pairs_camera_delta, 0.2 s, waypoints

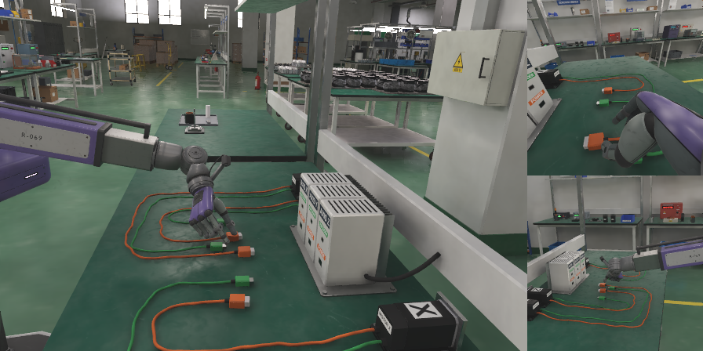R -85 145 947, 61 79 8, -27 30 -91, 17, tips 15 22 122, 15 72 123, 6 36 87, -9 31 78, -18 32 70. Base. Camera 499, 4 -95 -32

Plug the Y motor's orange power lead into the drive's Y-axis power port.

position x=+16 y=+22 z=+8 rotation rx=+0.0 ry=+0.1 rz=+0.0 grip=+1 thumb thumb_x=+0 thumb_y=-1 thumb_z=+0 index index_x=+0 index_y=+0 index_z=+0 middle middle_x=+0 middle_y=+0 middle_z=+0 ring ring_x=+0 ring_y=-1 ring_z=-1 little little_x=+0 little_y=+0 little_z=+0 | base forward=+0 left=+0 turn_left=+0.0
